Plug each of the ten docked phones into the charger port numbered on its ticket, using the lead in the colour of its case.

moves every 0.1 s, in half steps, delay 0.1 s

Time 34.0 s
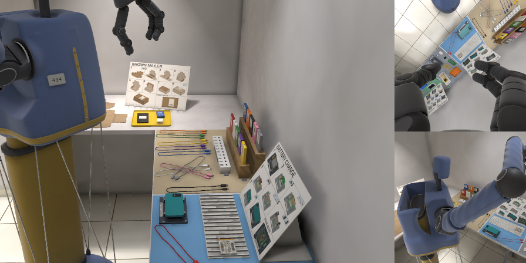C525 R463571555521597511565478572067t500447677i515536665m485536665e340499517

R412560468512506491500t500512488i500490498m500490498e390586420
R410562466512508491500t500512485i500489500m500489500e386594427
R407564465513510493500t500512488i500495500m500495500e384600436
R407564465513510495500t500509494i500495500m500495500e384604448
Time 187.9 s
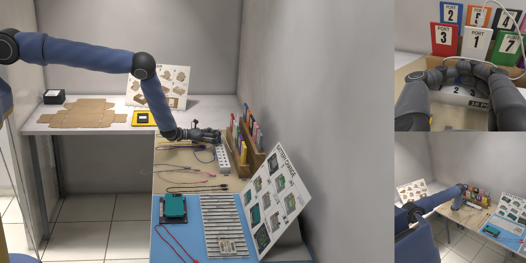C525 R540739758598507517517495402000t500488660i515499658m485513660e445623687

hold
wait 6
Rt500506495i500500499m500494497
Rt500499498i500509501m500500499
Rt500492500i500516501m500506499
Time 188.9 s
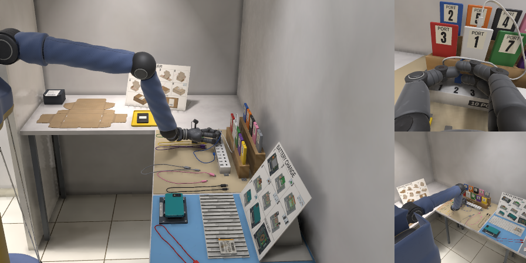C525 R540739758598507517517494402000t500488659i515500658m485513660e445623687

Rt500490501i500514501m500508500
Rt500492500i500517502m500508501
Ri500514501m500504500
Ri500512501m500501500
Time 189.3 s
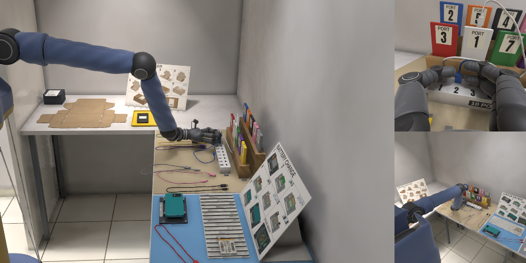C525 R540739758598507517517494402016t500479659i515515659m485520660e445623687

Ri500502501
Ri500497500
hold
Ri500497500
